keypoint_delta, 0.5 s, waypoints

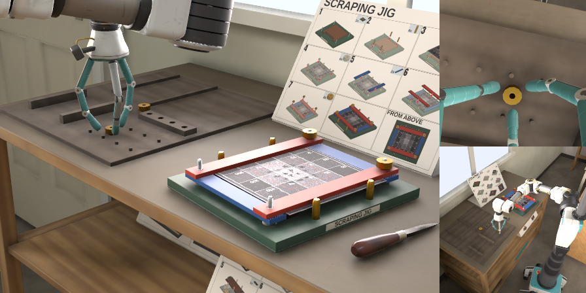R -225 479 1372, -1 100 0, -41 0 91, 43, tips 0 -27 199, 24 14 200, -24 14 199. Base. Camera 508, 0 36 93, 100 0 0

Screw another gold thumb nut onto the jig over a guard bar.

R500505500497500509504500494t500504501i495498500m504498501 B500500500
